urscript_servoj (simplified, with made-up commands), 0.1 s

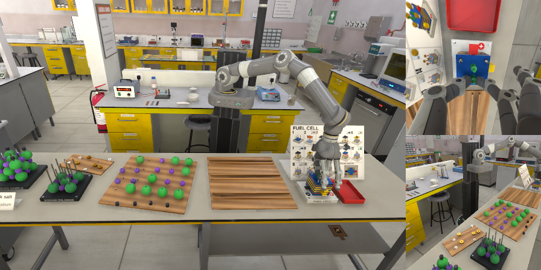R joints -64 64 -34 62 14 68 -3, 567 527 124, 9 2 -100, 96 27 9, 6, tips 0 -16 174, 30 95 176, 0 14 178, -30 95 176. Torso joints 874. Base. Camera 1491 170 775, -85 -19 -49, -23 97 3
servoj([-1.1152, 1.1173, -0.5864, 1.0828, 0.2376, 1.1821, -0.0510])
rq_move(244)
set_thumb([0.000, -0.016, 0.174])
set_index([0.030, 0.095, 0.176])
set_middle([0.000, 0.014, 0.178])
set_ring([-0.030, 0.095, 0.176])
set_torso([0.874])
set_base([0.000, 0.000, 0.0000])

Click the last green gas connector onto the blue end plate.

servoj([-1.1138, 1.1177, -0.5859, 1.0791, 0.2356, 1.1870, -0.0521])
rq_move(240)
set_thumb([0.000, -0.018, 0.174])
set_middle([0.000, 0.016, 0.178])
set_base([0.000, 0.000, 0.0006])
